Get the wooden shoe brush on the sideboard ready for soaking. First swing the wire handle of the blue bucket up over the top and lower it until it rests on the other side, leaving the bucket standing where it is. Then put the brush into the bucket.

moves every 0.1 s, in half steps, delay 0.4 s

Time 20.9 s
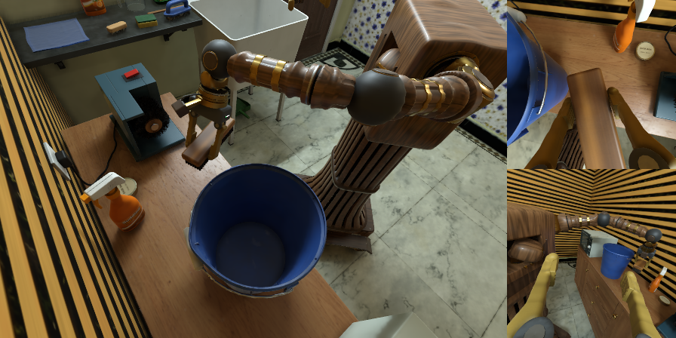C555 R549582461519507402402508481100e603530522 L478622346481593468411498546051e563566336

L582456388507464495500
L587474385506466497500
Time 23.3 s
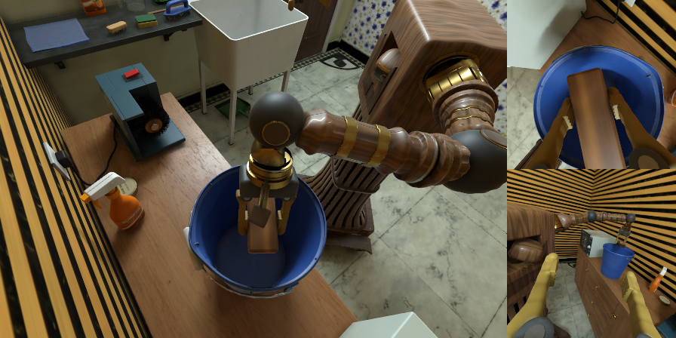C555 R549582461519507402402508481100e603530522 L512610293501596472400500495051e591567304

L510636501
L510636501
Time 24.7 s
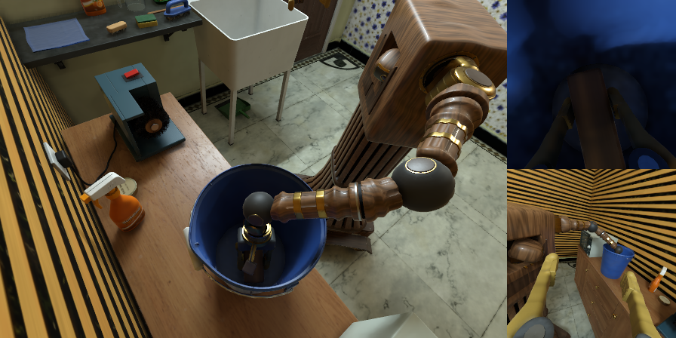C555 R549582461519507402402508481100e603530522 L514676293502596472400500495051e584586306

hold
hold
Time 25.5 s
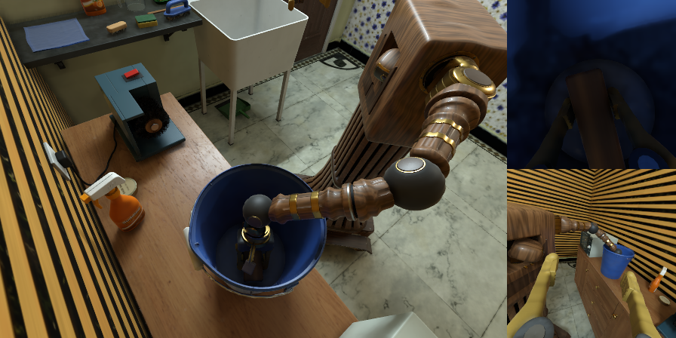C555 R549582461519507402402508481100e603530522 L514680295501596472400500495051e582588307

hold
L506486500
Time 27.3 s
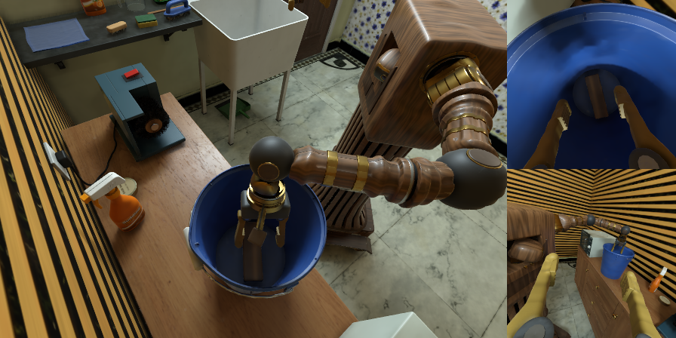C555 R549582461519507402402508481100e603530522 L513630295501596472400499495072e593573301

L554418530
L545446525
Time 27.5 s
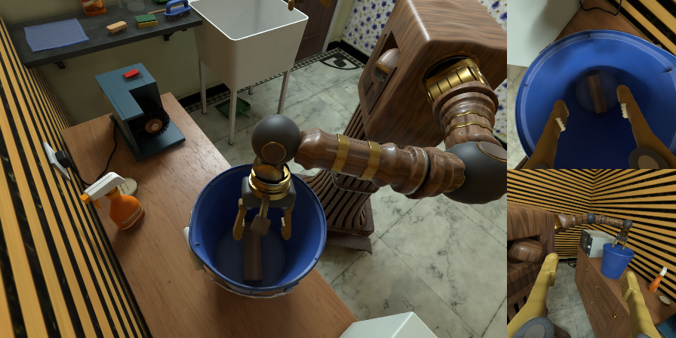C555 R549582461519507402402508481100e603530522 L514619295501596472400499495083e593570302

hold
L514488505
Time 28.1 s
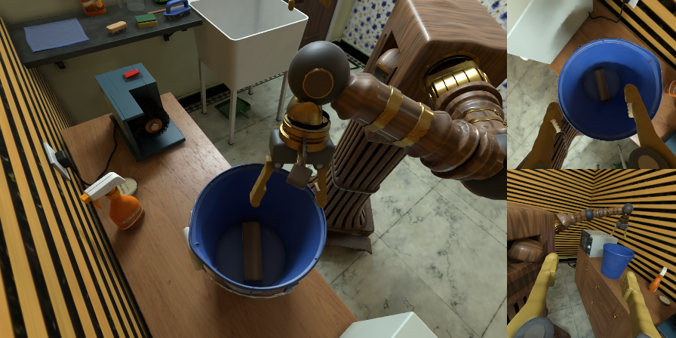C555 R550582461519507402402508481100e603530522 L523597301500596472400499496100e598565300

hold
L506500500
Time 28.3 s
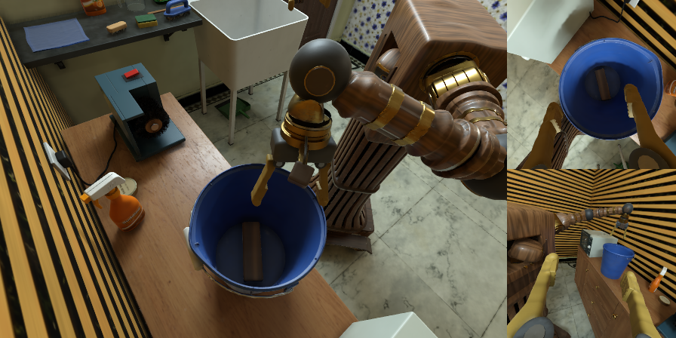C555 R549582461519507402402508481100e603530522 L523597301500596472400499495100e598565300

hold
hold
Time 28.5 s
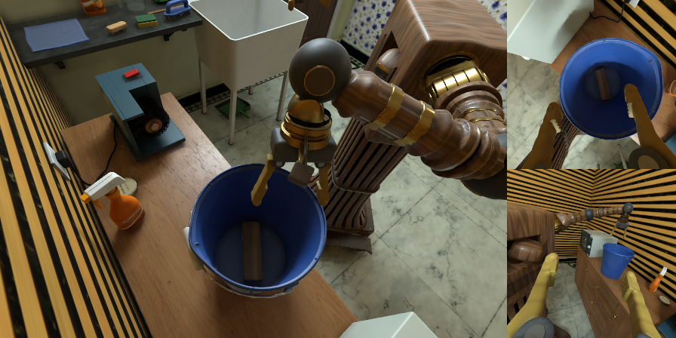C555 R549582461519507402402508481100e603530522 L523597301501596472400499495100e598565300

hold
hold
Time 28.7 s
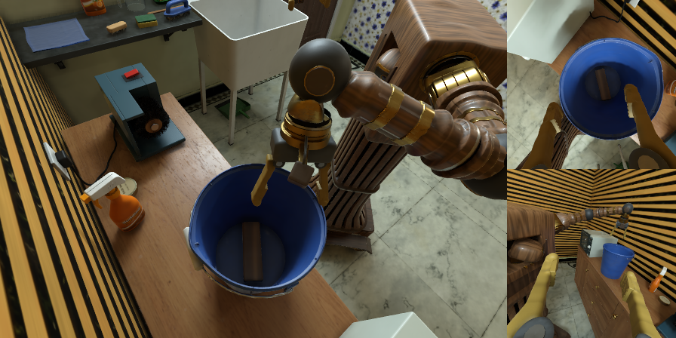C555 R549582461519507402402508481100e603530522 L523597301501596472400499495100e598565300

hold
hold
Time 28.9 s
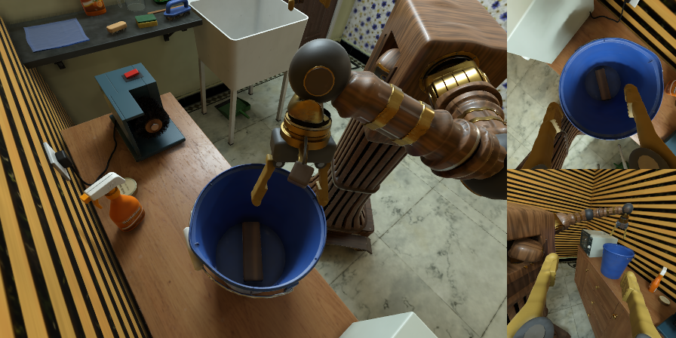C555 R549582461519507402402508481100e603530522 L523597301501596472400499495100e598565300

hold
hold
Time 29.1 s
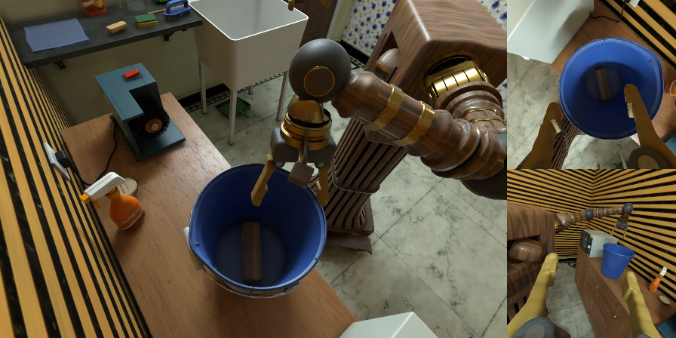C555 R549582461519507402402508481100e603530522 L523597301501596472400499495100e598565300

done
